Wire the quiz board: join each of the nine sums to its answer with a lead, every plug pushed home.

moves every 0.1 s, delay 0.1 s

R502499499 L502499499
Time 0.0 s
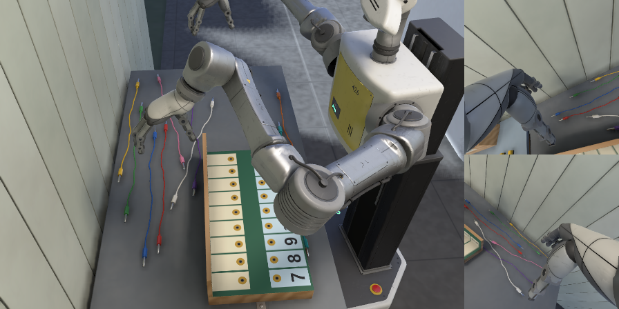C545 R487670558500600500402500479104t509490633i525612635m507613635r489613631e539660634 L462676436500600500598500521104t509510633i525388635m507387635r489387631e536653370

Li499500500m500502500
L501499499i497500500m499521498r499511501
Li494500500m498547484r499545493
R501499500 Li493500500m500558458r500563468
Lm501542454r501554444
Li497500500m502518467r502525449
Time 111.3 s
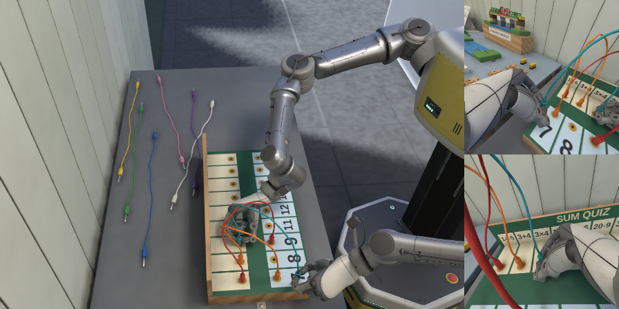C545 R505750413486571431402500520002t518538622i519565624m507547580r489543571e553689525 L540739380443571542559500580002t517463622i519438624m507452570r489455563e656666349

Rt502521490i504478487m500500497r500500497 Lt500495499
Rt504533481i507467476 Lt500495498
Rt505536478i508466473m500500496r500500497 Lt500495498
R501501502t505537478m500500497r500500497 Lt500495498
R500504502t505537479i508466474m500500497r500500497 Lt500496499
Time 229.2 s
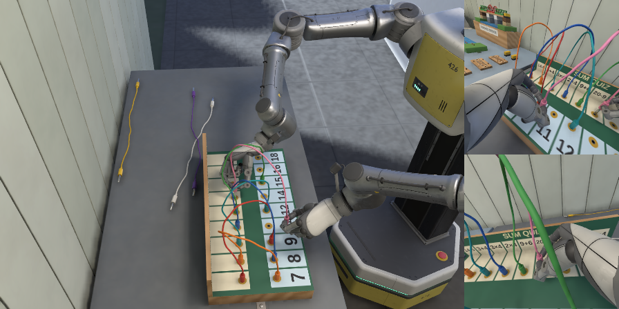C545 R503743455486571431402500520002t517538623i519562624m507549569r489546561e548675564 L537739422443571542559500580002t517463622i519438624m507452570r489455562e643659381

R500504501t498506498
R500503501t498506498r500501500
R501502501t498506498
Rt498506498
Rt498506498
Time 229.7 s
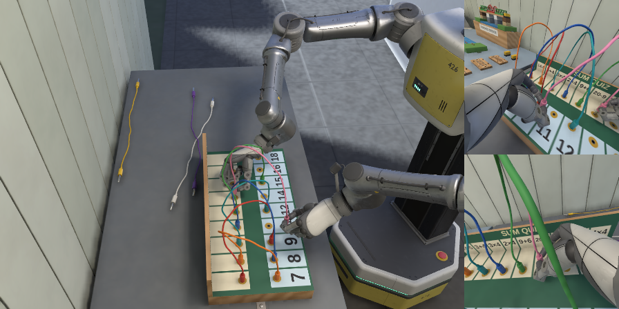C545 R503745455486571431402500520002t517538623i519562624m507549569r489546561e548676563 L537739422443571542559500580002t517463622i519438624m507452570r489455562e643659381

R501499501t498506498
Rt498506498
Rt498506498
Rt498507497
R501501501t499510496i502491496
R501503501t499511496i502490495
R500503501t499511496m500500499r500500499
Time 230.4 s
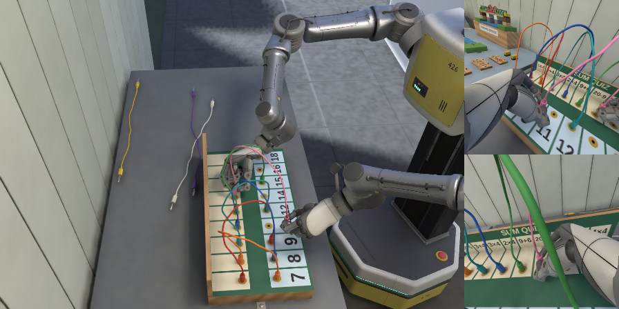C545 R503746455486571431402500520001t518538622i520562624m507549569r489547561e548677563 L537739422443571542559500580002t517463622i519438624m507452570r489455562e643659381

R499503501t499511496
R500503501t499511496
R502503501t499513495i502488494
R502503501t499516494i502486493
R500504501t500518493i503484492
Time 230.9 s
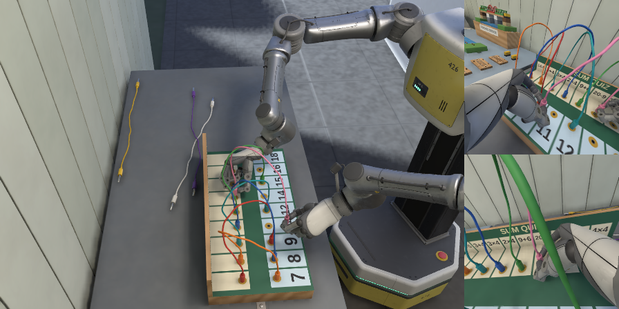C545 R503747455486571431402500520001t518538622i520562623m507549568r489546560e548678563 L537739422443571542559500580002t517463622i519438624m507452570r489455562e643659381

Rt500520492i503482491
Rt500522491i501481489
Rt501522491
Rt501522490
Rt501518492i503486493
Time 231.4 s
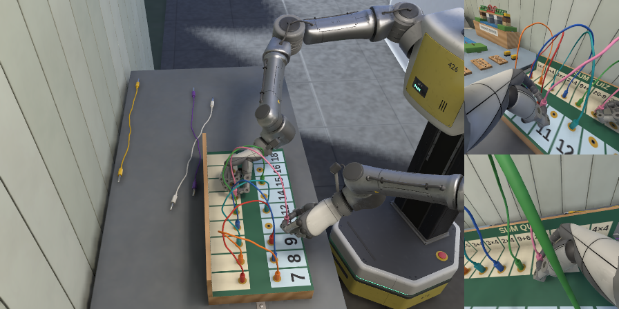C545 R503748455486571431402500520001t517537623i519561623m507549568r489546560e548678563 L537739422443571542559500580002t517463622i519438624m507452570r489455562e643659381

Rt501520491i503484492
Rt500516493i502488494
Rt501520491i501484491
Rt502526487i502478486
R501501500t502525488i504480488
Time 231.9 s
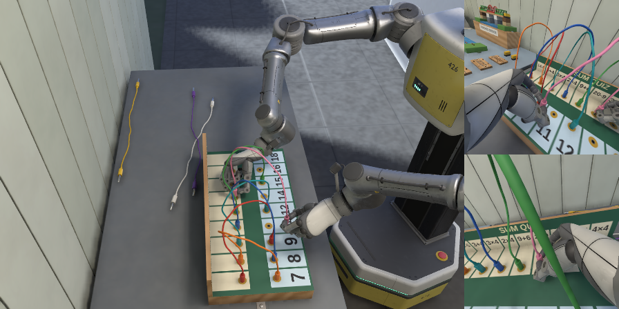C545 R503748455486571431402500520001t517537623i519561623m507549568r489546560e548678563 L537739422443571542559500580002t517463622i519438624m507452570r489455562e643659381

R501504500t501521491i503484491m500500499
R501507500t502523489i504481489
R500509500t502527487i503478486
R500510499t503530485i502475484
R500512499t504534482i505472480m500500501 L500500500
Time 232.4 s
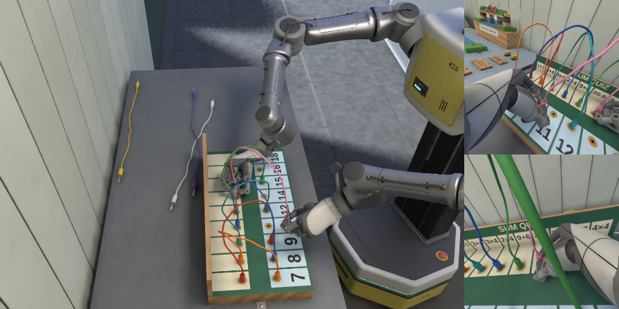C545 R503750455486571431402500520001t518538622i520561623m507549567r489546560e548680562 L538739422443571542559500580002t517463622i519438624m507452570r489455562e643659381

R501512498t505537479i507469477
R501512497t505540477i508468475e502507491
R501510497t505539477
Rt505539478i508467474
Rt505538478
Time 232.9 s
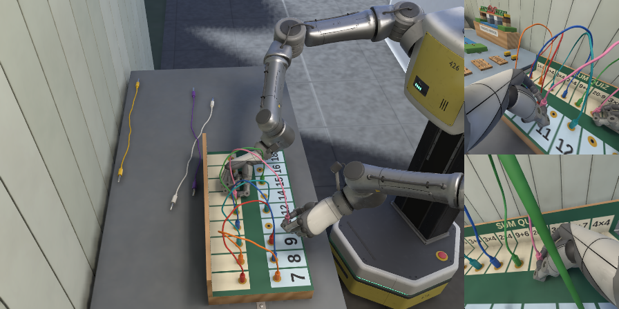C545 R503752455486570431402500520001t518538622i519562622m507549568r489546560e548681561 L538739422443571542560500580002t517463622i519438624m507452570r489455562e643659381

Rt505538478
Rt505535481i507469477
R500506499t502517494i503484492 L500497500500499500500
R501502500t500499500i500499500 L500492501500497500500
R501501501i500501500 L501486503500494500500
Rt500499500 L503480505500492500500
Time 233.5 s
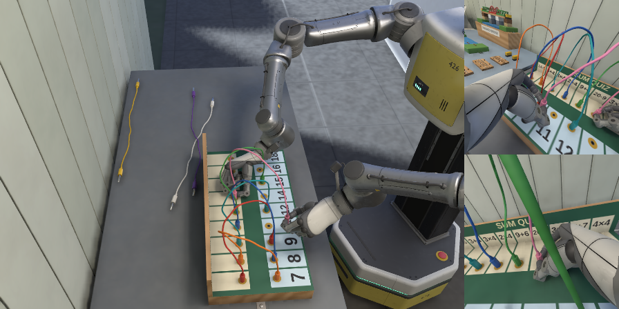C545 R503752455486571431402500520002t518537622i519562622m507549568r489547560e548680562 L537737422442571540557500582002t517463622i519438624m507452570r489455562e643658381

R503498504t500499500i500501500 L504475509500490500500e492487507
R504494510t500499500i500502500 L504473512500487500500t501495498e487486510
R504490518t499496500i499505500m500499502r500499502 L505488515499486500500t501494498i501506497e480497512
R504485524500498500500t499496500i499506500m500499506r500498505 L505509517499486500500t501493498i501507497m500500499r500499499e472511514
R502478521500494500500i499505501m500498508r500497507 L502523514500486500500t501492498i501508497
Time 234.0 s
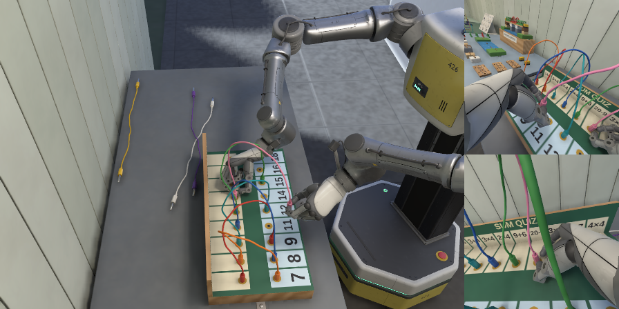C545 R504750460486571431402500519007t517534622i519567623m507548569r489546561e547677569 L539728426434571526537500593002t518463622i519438624m507452570r489455562e636654386

R500472514500490500500t500498500m500499508r500498507 L497527509500487500500t501491497i501509496
R500474507500489500500m500500506r500499506 L492523505500491500500t501492497i501507497m500499499r500500499
R499480503500490500500 L487514502500495500500t501494498i501505498
R497487501500492500500m500500502 L487507500500497500500t501495499i501504499
R497494500499495500500r500500501 L489501500m500501501r500500501
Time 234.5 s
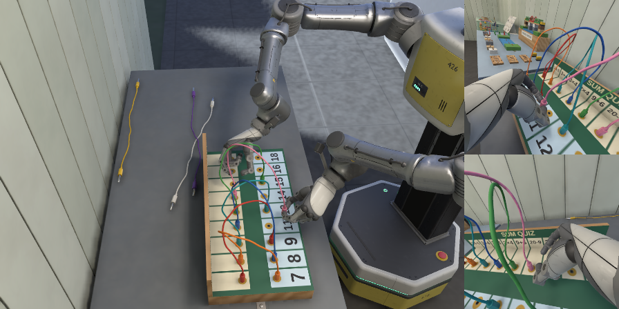C545 R504738465498571430400499503011t517532622i518570624m507547579r489543570e547667577 L535739429431571515521500598002t517463622i519438624m507451568r489454561e625663392

R498498501499497500500m500500501 L493499500m500501502
R499500501500498499500 L496499500
R499500500500498500500 L498499500
hold
R501500501
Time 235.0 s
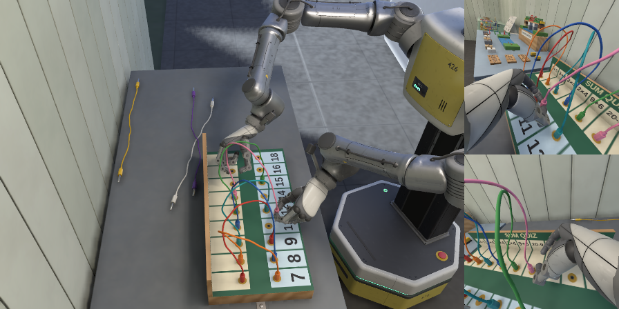C545 R503738465502571429400500497011t517531622i518570624m507547580r489543571e548667578 L531740429431571514520500598001t517463622i519437625m507452570r489454562e624664393

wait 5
R502500500
L501499500
hold
hold
L498501500499500500500
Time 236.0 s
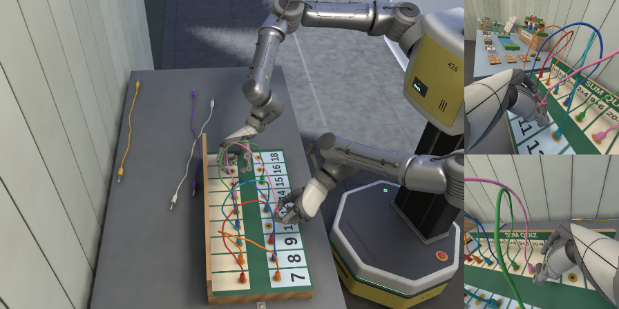C545 R503738465501570429400500497011t517531622i518570624m507547580r489543571e548667578 L531740429431571514520500598001t517463622i519437625m507452570r489454562e624664393

L496503500498500500500i501505497
L495503500498500501500t501495498i501506497
L495503501498500501500m500500499
L494503501
L495503500499500501500
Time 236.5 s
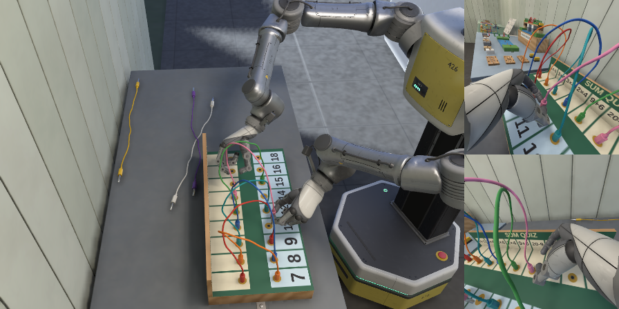C545 R503738465501570429400500498011t517531622i518570624m507547580r489543571e548667578 L529742429430571512520503598001t517463622i519438624m507452569r489454562e621666395

L498503500499500501500
L500503500
L501503501
L501504501
L501504500
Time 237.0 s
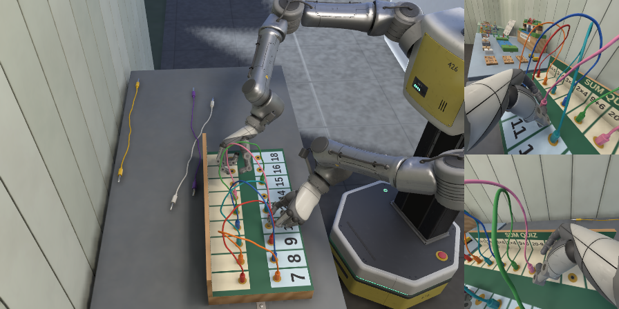C545 R503738465501570429400500498011t517531622i518570624m507547580r489543571e548667578 L527744428430570512520504598001t517463622i519438624m507452569r489454562e620668396

L501503500
hold
L501500500
hold
hold
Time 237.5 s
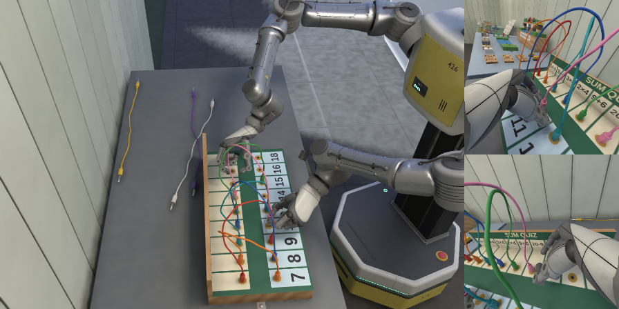C545 R503738465501570429400500498011t517531622i518570624m507547580r489543571e548667578 L527745428430570512520504598002t517463622i519438624m507452569r489454562e620668396

hold
L501502500t501492497i501508496
L500504500t501490497i501509496r500500499
L500504500i501510495m500499499
L501503499t501489496i502510495
L501504500t501487495i502512494
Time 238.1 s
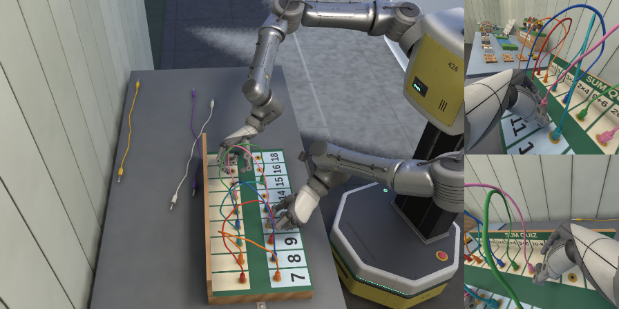C545 R503738465501570429400500498011t517531622i518570624m507547580r489543571e548667578 L527747428429570512520504598002t517463622i519438623m507451568r489454561e620669396

L501504502t502484494i503514493
L500504501t502482493i503515492
L500504499t502480492i503516491
Lt503479491i503518490
Lt502479491
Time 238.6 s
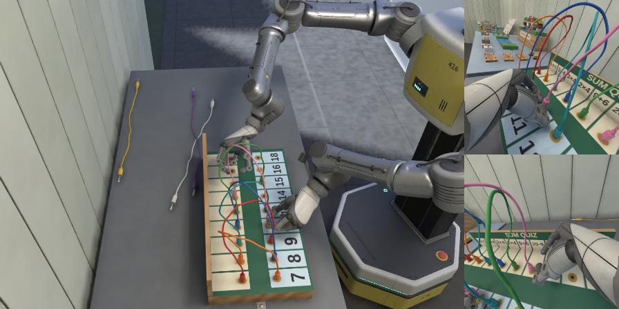C545 R503738465501570429400500497011t517531622i518570624m507547580r489543571e548667578 L527748428429570512520504598000t518462622i520440623m507451568r489454561e620670396

Lt503479491
Lt503479491
Lt503479491
Lt503475489i505521487
Lt505464479i507530476
Lt505463478i508532475
L498503501t505463478i508532474
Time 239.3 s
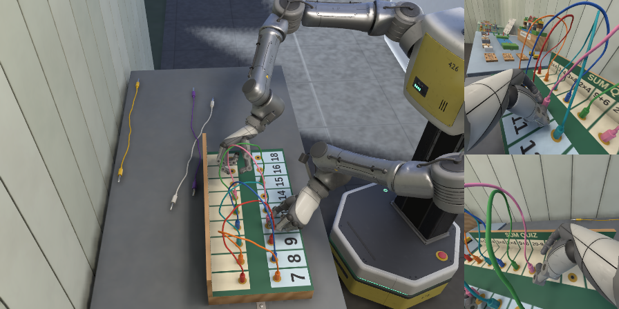C545 R503738465501570429400500498011t517531622i518570624m507547580r489543571e548667578 L528748428430570512520504598000t518461622i519440623m507451568r489454561e620670396

L497506501t505463478i508533474
L497509500t505463478
L497512500t505464478i508534473
L496513500t505465480i509535472
L495511500t505465480
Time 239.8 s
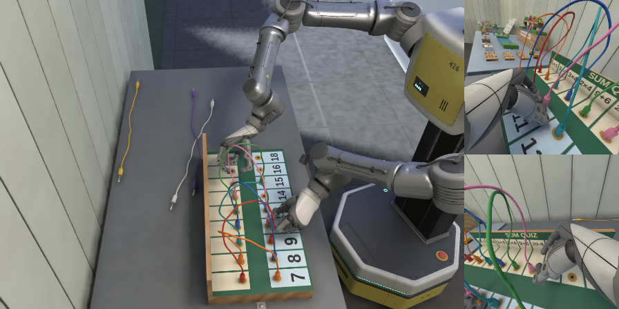C545 R503738465501570429400499498011t517531622i518570624m507547580r489543571e548667577 L528751429429570512520504598000t518460621i519438623m507451568r489454561e619673397

L495511500t505464479
L495510501t504467480i507530476
Lt503471485i506526482
Lt503471484i506526481
Lt503470484
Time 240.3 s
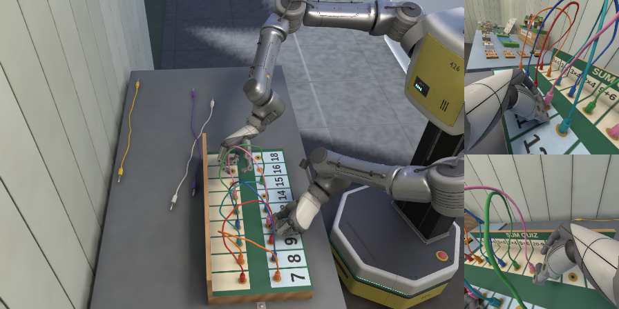C545 R504738465501570429400499497011t517531622i518570624m507547580r489543571e548667577 L529754428430570511520505598000t519455619i520445619m507451568r489454560e619674397

Lt503470483i506527480
L493505502t503470483i506526480r500499500
L497503501t502480490i504518488m500500502r500501502
L500501500t499498499i500500499m500501504r500501504
L501501500t498512503i498486504m500502510r500502509
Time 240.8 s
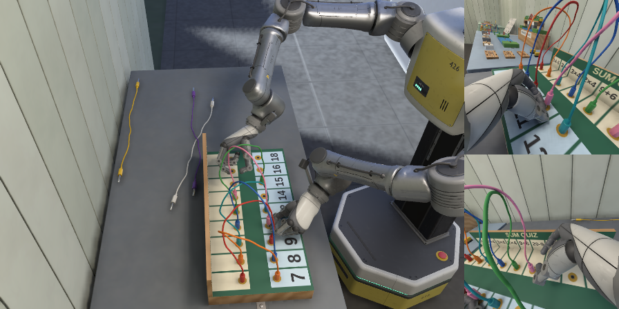C545 R503738465501570429400500498011t517531622i518570624m507547580r489543571e548667577 L529754428430570511520505598000t519455619i520445619m507451569r489455560e619674397

Lt497514503i497485504m500501506
Lt498513503r500501507
L500501500m499500502r500500505
L500499500501500500500r500500506e497498502
L499496501501499500500t499504502i500498501r500499506
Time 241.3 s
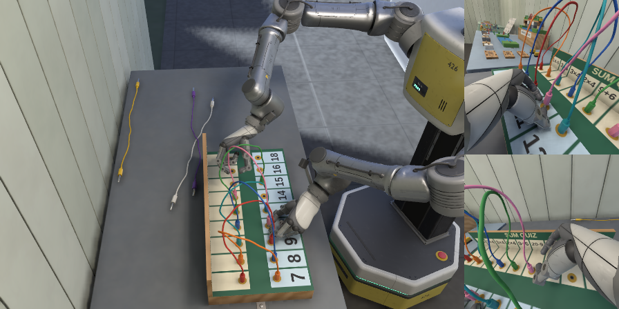C545 R503738465501570429400500498011t517531622i518570624m507547580r489543571e547667578 L528753428430571511520504598009t517467621i518431623m507453577r489457570e619673397

L498493501502499500500t499504501m500500502
L498491501502499500500t500501500m500500502r500499501
L498491500501499500500t500499500m500500502r500500498
L498492501501499500500r500500497
L498492502501499500500t500499500
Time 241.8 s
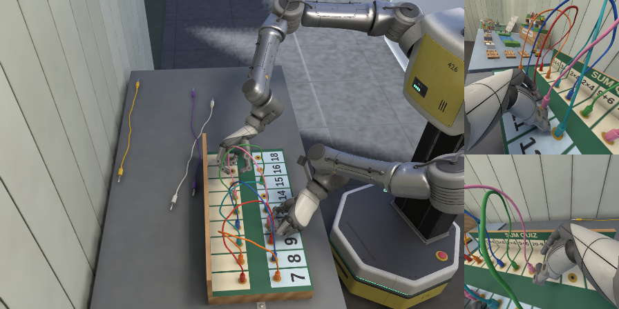C545 R503738465501570429400500497011t517531622i518570624m507547580r489543571e548667578 L527750428430571511517502598012t516470623i518429624m506453580r489456574e619671397

L499492502501499500500i500501500
L500495501
hold
hold
Lt501496500i500504500
Lt501494500i500506500
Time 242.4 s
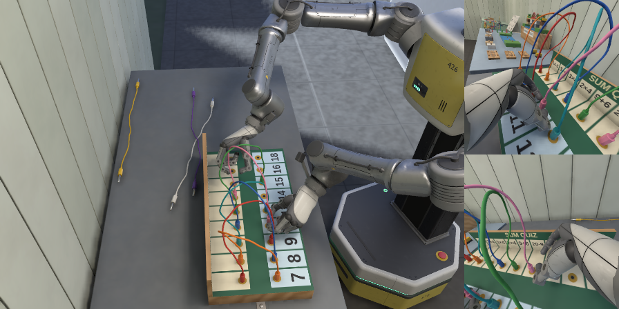C545 R503738465501570429400500498011t517531622i518570624m507547580r489543571e548667578 L527748429430571511516500599011t516469623i518429624m506453580r489456572e619670397

hold
Lt501494500i501506500
Lt501494500i501506500
Lt500499500i501506500
Lt501492497i501508496r500500499
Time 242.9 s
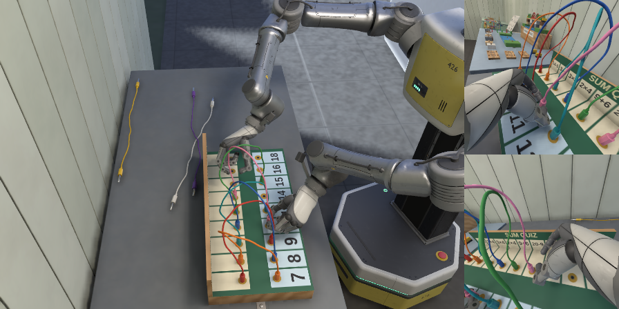C545 R503738465501570429400500498011t517531622i518570624m507547580r489543571e548667578 L527748429430571511516500599001t517462623i519436625m507453580r489456572e619670397

Lt503477489i505522486m500500497r500500497
Lt505464479i507531474
Lt506461476i509533472m500500496r500500497
L501499500t506460476m500500497r500500497
L500502500t506461476m500500497r500500497
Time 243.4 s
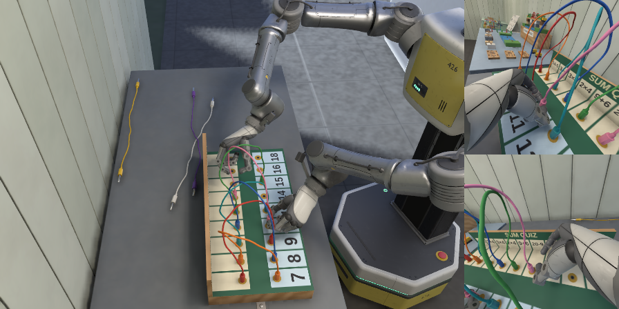C545 R503738465501570429400500498011t517531622i518570624m507547580r489543571e548667578 L527748429430571511516500599000t518461622i519438623m507453576r489456568e619670397

L500505499t506461476i509534472m500500497r500500497
L501508499t506462477m500500497r500499497
L500511499t505463477m500500497r500499497
L500514498t505463477i509536473m500500497r500499497
L501516498t505463477m500500497r500499497
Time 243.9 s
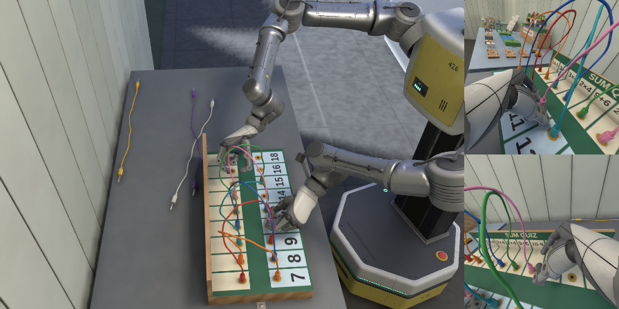C545 R503738465501570429400499498011t517531622i518570624m507547580r489543571e548667578 L526749429430570511516500599000t518460622i519435623m507453571r489455563e618672398

L500517498t505463478m500499498
L500512498t505463478m500499498r500499498
L500511498t505463478m500499499r500499499
Lt505463478m500499499
Lt505463478
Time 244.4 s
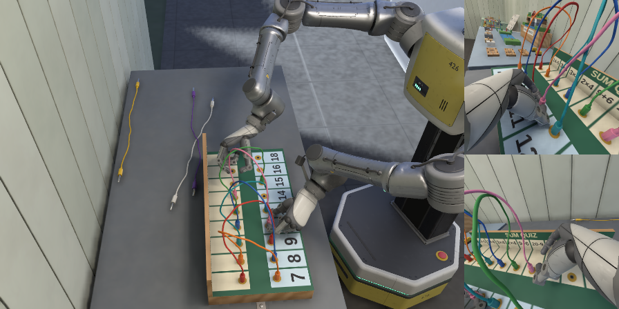C545 R503738465501570429400499498011t517531622i518570624m507547580r489543571e548667577 L526752429429570511516500599000t518460621i519435622m507452568r489453560e618674398

Lt505463478
R499499500501500500500 L501508498t502480492i504521490
R498497502503500500500 L501503500t500500501i500501500
R497493504505499501500 L501501501t500501500i500499500
R497489507507499502500
R497486510509499502500e503474492 L505499500500500500500t500501499i500499500
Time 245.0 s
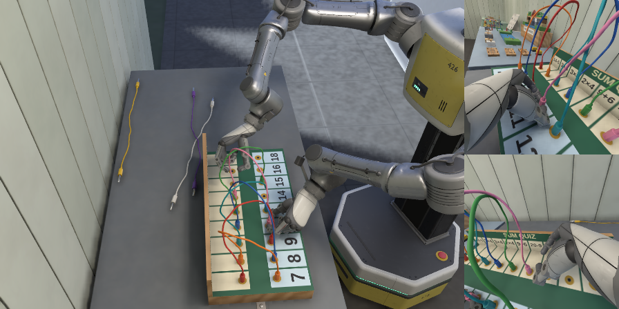C545 R501736467501575434400499497011t517531622i518570624m507547580r489543571e548662577 L526753429430571511516500599003t518462622i519434623m507452568r489453560e618673398

R495484512512498503500 L511497499i500499500
R494483514514498503500 L520496498t499504500i499496500
R493484515514498503500 L528495496t499505500m500501503r500501503
R492486515514498503500 L536492495t499505501m500501506r500502506
R492489516514497503500 L544488494498501498500t499504501i500499501m500500506r500503507
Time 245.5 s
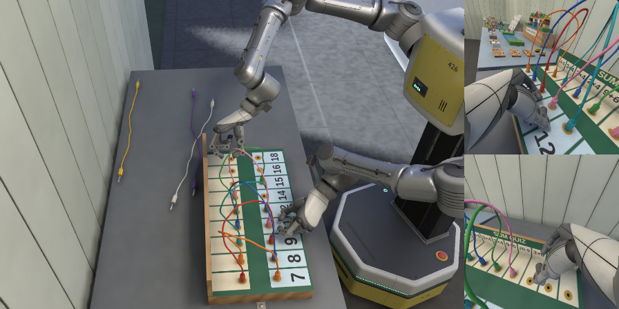C545 R497729475499589454400495492011t517531622i518570624m507547580r489543571e551647574 L538750427430571511516500599009t517466621i518430623m507453571r489455563e624670392

R492491516514497503500 L541480494495504495500m500500507r500502507
R491493517514498504500 L531470495492506492500m500500506r500501505
R490495518514498504500 L518464496490508489500m500501505e512460498
R490498519514498503500 L505462498489509488500m500500502
R489499519514498503500 L496462500488509487500m500500502r500500501
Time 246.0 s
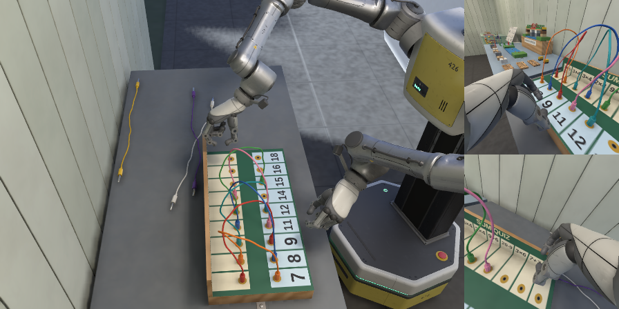C545 R491726486495598479401492486011t517531622i518570624m507547580r489543571e552642573 L553735424442581507529512595011t517469622i518429624m507453579r489457571e634653388

R490499519514498504500 L494463500488509487500
R490499519514498504500 L494463500488509488500
R490499519514498504500 L495463500488509488500
R490499520514499503500 L495464500489509488500
R490499519514499503500 L494464500489509488500
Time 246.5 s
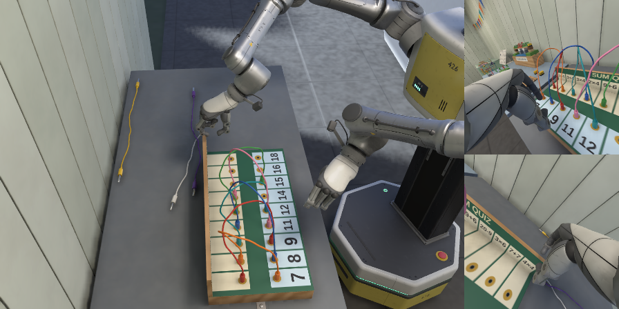C545 R485726497489599505402490480011t517531622i518570624m507547580r489543571e553640570 L550716423463593495548523584011t517469622i518429624m507453580r489457571e636636393

R491499518514498504500 L494464500489509488500
R490500519514498504500 L495464500488509488500
R490501519514498504500 L495465500488509489500
R491503518514498503500 L494466500489509489500e499480514
R491504517514498503500 L492468500489509488500
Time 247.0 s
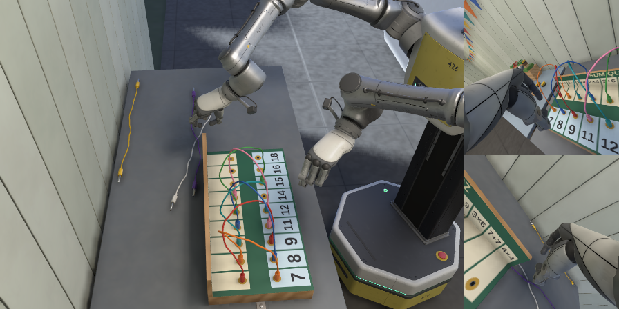C545 R479727508483594530404491474011t517531622i518570624m507547580r489543571e553640566 L547697422482596479567528569011t517469622i518429624m507453580r489457571e637623399

R491506518514498504500 L489472498488509488500
R491509517514498504500 L484479496488509489500
R492511516514498504500 L480485494488509489500
R493511515513498503500 L476490493488509488500
R494511513513498503500e500511483 L471495491488509488500
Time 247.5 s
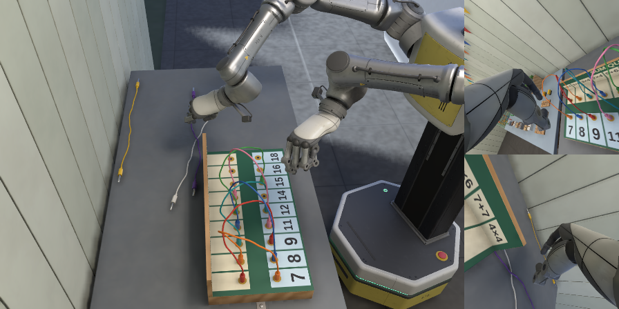C545 R474732518476582552406493468011t517531622i518570624m507547580r489543571e553643560 L538686419498591459583524550011t517469622i518429624m507453580r489457571e631619407

R494510512511499503500e500512485 L469500490489510489500
R496508508508499502500e498514491 L470504490489510489500
R498505507506499502500e497513497 L472508491488509489500
R499504506504499501500e497512500 L473511492488509490500
R500503504503499501500e497511498 L477514493489509491500
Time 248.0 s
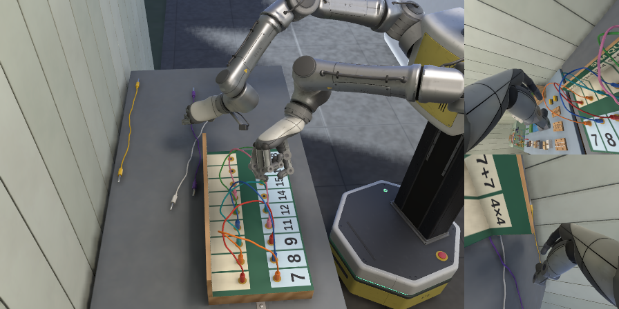C545 R471736523472573563407495465011t517531622i518570624m507547580r489543571e552647557 L521689413509580440594512531011t517469622i518429624m507453580r489457571e618625417

R500501502502500501500 L482515494491507492500
R501500501 L488513495493506494500
R501499501501500500500 L492510497495505496500
L497506499497503498500
L500502500
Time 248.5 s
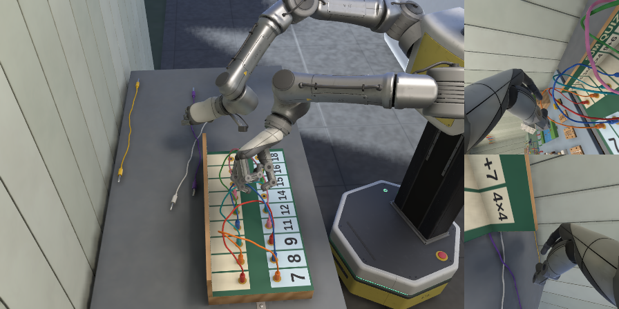C545 R470736524472571565407495464011t517531622i518570624m507547580r489543571e552648557 L514695411511571430598505520011t517469622i518429624m507453580r489457571e612631421

L501500500
hold
hold
B502499499
B506497496
B513493491
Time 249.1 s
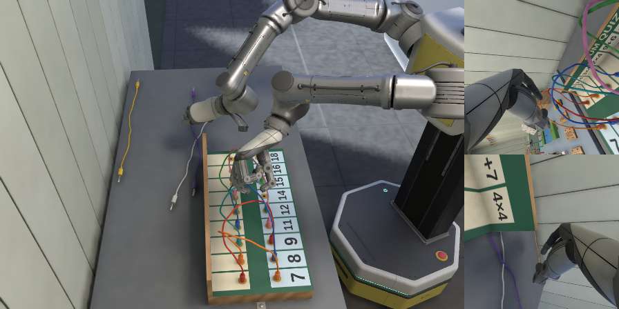C545 R470736525472571565407495465011t517531622i518570624m507547580r489543571e551648557 L514695411510571430598505520011t517469622i518429624m507453580r489457571e610631422

B520488486
B527485481
B532482478
B537479474
B540476472
